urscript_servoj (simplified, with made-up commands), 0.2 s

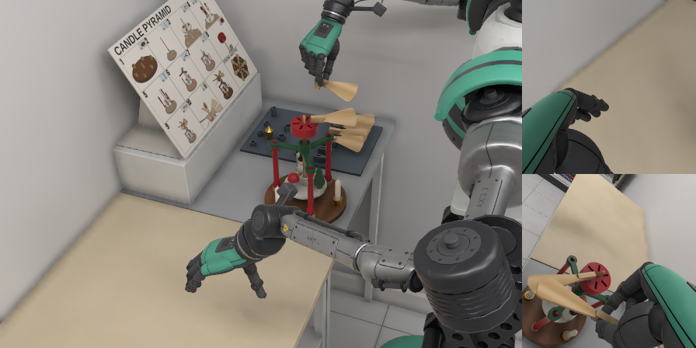R joints 24 63 -20 112 94 -75 -45, 409 -237 306, 4 1 -100, 29 96 2, 0, tips 15 37 124, 16 56 125, 7 45 63, -10 42 56, -22 42 51. L joints 63 92 -86 122 49 -41 49, 406 358 227, -1 0 -100, -100 0 1, 96, tips 15 12 123, 21 -106 124, 4 -106 125, -13 -107 122, -28 -104 102. Torso joints 442. Base. Camera 45 1028 1075, 31 -72 -62, -93 -35 -6
right: servoj([0.4168, 1.0993, -0.3527, 1.9485, 1.6413, -1.3080, -0.7774])
right: rq_move(255)
right: set_thumb([0.015, 0.037, 0.124])
right: set_index([0.016, 0.056, 0.125])
right: set_middle([0.007, 0.045, 0.063])
right: set_ring([-0.010, 0.042, 0.056])
right: set_little([-0.022, 0.042, 0.051])
left: servoj([1.1005, 1.6045, -1.5064, 2.1325, 0.8580, -0.7224, 0.8629])
left: rq_move(0)
left: set_thumb([0.015, 0.012, 0.123])
left: set_index([0.021, -0.106, 0.124])
left: set_middle([0.004, -0.106, 0.125])
left: set_ring([-0.013, -0.107, 0.122])
left: set_little([-0.028, -0.104, 0.102])
set_torso([0.442])
set_base([0.000, 0.000, 0.0000])

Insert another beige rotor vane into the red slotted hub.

right: servoj([0.4489, 1.0454, -0.4254, 2.0974, 1.4550, -1.2339, -0.4549])
right: set_thumb([0.016, 0.050, 0.119])
right: set_index([0.018, 0.044, 0.120])
right: set_ring([-0.011, 0.042, 0.057])
right: set_little([-0.021, 0.041, 0.052])
left: servoj([1.1007, 1.6046, -1.5061, 2.1324, 0.8590, -0.7225, 0.8624])
set_base([0.000, 0.000, -0.0001])
